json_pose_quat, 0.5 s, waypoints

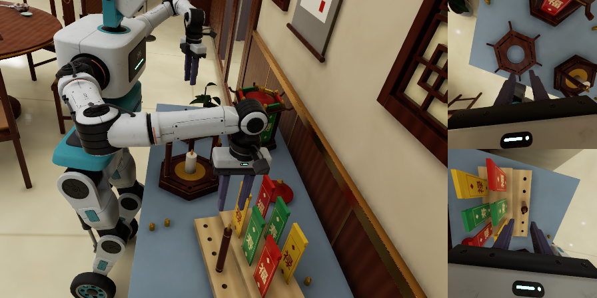R 503 -449 264, 0 1 -100, -97 -24 0, 42. L 299 250 274, 0 0 -100, 64 -77 0, 35. Base. Camera 431 -1027 834, 4 82 -57, 99 5 15
{"right": {"position": [0.503, -0.449, 0.264], "rotation": [0.003, -0.787, 0.616, 0.003], "gripper": 0.042}, "left": {"position": [0.299, 0.250, 0.274], "rotation": [0.001, -0.941, -0.339, -0.001], "gripper": 0.035}, "base": [0.000, 0.000, 0.000]}

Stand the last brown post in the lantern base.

{"right": {"position": [0.508, -0.477, 0.249], "rotation": [0.000, -0.786, 0.619, -0.001]}, "left": {"position": [0.299, 0.250, 0.273]}}
